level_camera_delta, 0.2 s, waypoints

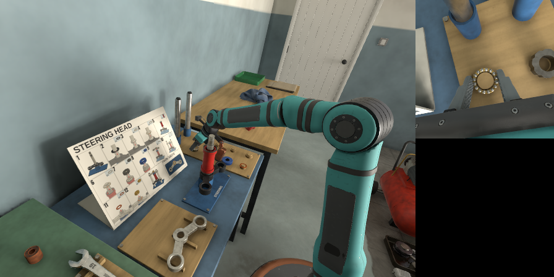R -3 618 917, -42 87 25, 51 0 86, 44. Camera 642, 6 52 85, 99 -11 0

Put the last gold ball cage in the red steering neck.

R500500500500500500490
